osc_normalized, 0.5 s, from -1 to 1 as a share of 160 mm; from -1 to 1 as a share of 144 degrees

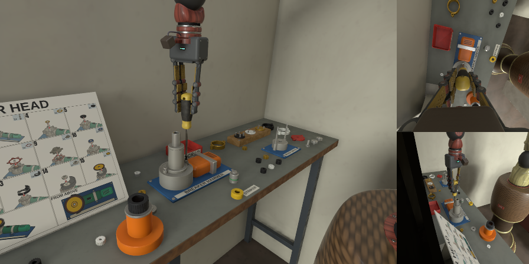R 588 -151 234, 0 0 -100, -100 1 0, 31. Camera 212 401 411, 49 -80 -36, -85 -53 3

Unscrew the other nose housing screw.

[0.008, 0.020, -0.005, 0.000, -0.001, 0.418, 0.67]
